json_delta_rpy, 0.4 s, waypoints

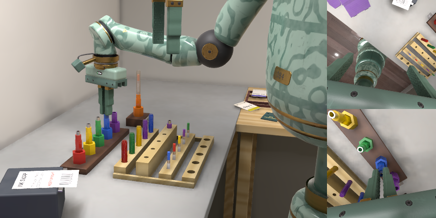R 411 -472 896, 1 -1 -100, 66 -75 1, 8. L 344 -40 1139, 0 0 -100, 0 -100 0, 110. Base. Camera 506 709 1238, -20 -94 -28, -98 21 2

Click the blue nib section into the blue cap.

{"right": {"position": {"x": 0.6, "y": -0.4, "z": 10.3}, "rotation": {"roll": 0.4, "pitch": 0.5, "yaw": 0.1}, "grip": 0.05}, "left": {"position": {"x": 2.3, "y": -2.5, "z": -0.2}, "rotation": {"roll": 0.1, "pitch": 0.1, "yaw": 0.0}}}
